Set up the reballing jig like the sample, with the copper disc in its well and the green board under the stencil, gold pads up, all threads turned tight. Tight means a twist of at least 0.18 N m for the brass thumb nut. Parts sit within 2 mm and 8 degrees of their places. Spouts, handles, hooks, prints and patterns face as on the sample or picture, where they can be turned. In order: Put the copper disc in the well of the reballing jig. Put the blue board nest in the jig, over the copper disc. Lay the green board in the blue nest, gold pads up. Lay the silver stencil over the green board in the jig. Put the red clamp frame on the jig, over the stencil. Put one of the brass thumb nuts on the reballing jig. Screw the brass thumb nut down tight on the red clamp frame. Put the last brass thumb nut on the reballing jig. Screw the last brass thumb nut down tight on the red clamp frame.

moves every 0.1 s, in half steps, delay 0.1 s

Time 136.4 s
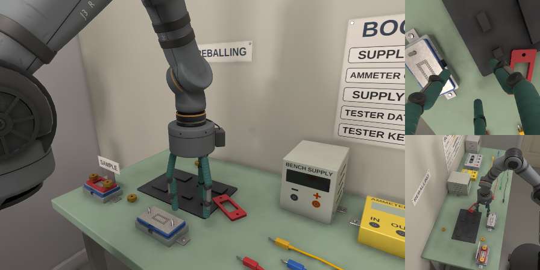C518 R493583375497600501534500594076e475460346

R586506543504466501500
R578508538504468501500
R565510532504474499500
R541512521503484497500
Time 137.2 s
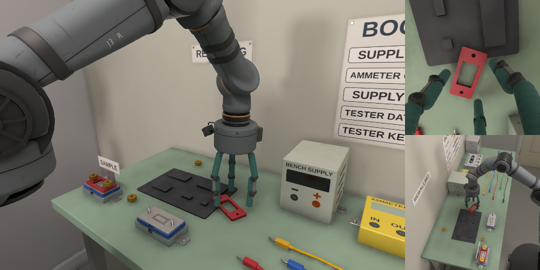C518 R514587386496600503504497600076e488474350

hold
hold
R499502502
R499506502
R499510502
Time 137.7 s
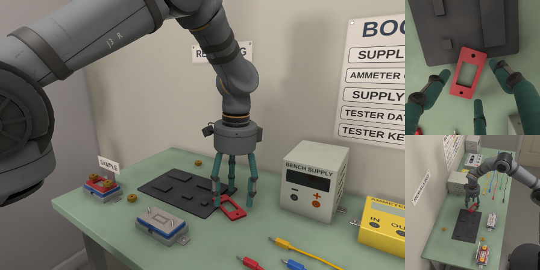C518 R514587386496600503504497600076e488474350

R500510500499500502500
R500510500
R498510499
R497508501
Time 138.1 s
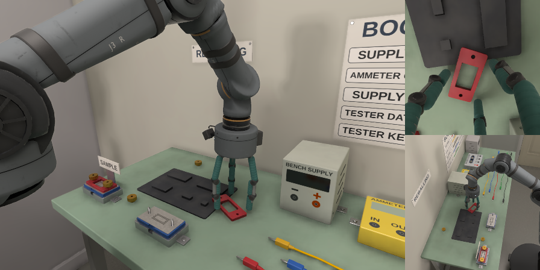C518 R514590386495600503504497600076e489476351

R500508500
hold
R500502500
hold
